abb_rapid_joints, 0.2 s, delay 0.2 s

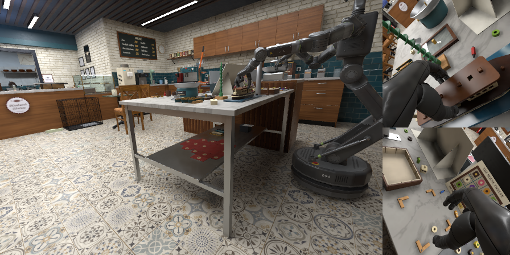R joints 51 38 -40 114 55 -85 18, 470 -131 1012, 0 0 -100, 82 57 0, 65, tips 15 6 124, 24 87 125, 6 87 126, -10 40 66, -22 39 59. L joints 50 61 -42 42 90 -50 -33, 523 635 884, 1 -1 -100, -100 -1 -1, 53, tips 15 -11 124, 23 -79 125, 6 -79 125, -10 -43 56, -22 -42 51. Torso joints 339. Base. Camera 45 1743 934, 63 -73 -27, -76 -65 -4
T_ROB_R: MoveAbsJ [51.0,38.0,-40.4,113.7,55.2,-85.2,18.0], vmax, fine, tool0;
T_ROB_R: g_MoveTo 65.5;
T_ROB_R: Set_thumb [15.2,6.4,124.3];
T_ROB_R: Set_index [24.0,86.8,125.3];
T_ROB_R: Set_middle [6.2,86.9,125.6];
T_ROB_R: Set_ring [-10.1,40.2,65.8];
T_ROB_R: Set_little [-21.5,38.6,59.0];
T_ROB_L: MoveAbsJ [50.2,61.0,-42.4,42.2,89.8,-50.4,-33.1], vmax, fine, tool0;
T_ROB_L: g_MoveTo 53.1;
T_ROB_L: Set_thumb [14.8,-11.0,124.5];
T_ROB_L: Set_index [23.3,-79.1,125.2];
T_ROB_L: Set_middle [5.9,-79.1,125.4];
T_ROB_L: Set_ring [-10.2,-42.8,55.6];
T_ROB_L: Set_little [-22.2,-42.0,50.9];
Set_torso [339.1];
Set_base [0.0,0.0,0.0];

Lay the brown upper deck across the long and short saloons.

T_ROB_R: MoveAbsJ [50.9,38.1,-40.3,113.8,55.3,-85.2,18.0], vmax, fine, tool0;
T_ROB_R: g_MoveTo 65.4;
T_ROB_R: Set_thumb [15.2,6.7,124.3];
T_ROB_R: Set_index [24.0,87.0,125.3];
T_ROB_R: Set_middle [6.2,87.1,125.6];
T_ROB_R: Set_ring [-10.2,40.2,65.9];
T_ROB_R: Set_little [-20.8,38.9,58.3];
T_ROB_L: MoveAbsJ [50.2,61.1,-42.1,42.1,90.4,-51.0,-34.4], vmax, fine, tool0;
T_ROB_L: g_MoveTo 38.5;
T_ROB_L: Set_thumb [14.0,-23.0,123.5];
T_ROB_L: Set_index [22.8,-73.7,124.5];
T_ROB_L: Set_middle [6.6,-72.8,124.1];
T_ROB_L: Set_ring [-10.6,-42.2,56.1];
T_ROB_L: Set_little [-21.8,-42.1,51.0];
Set_base [-0.1,0.1,0.0];
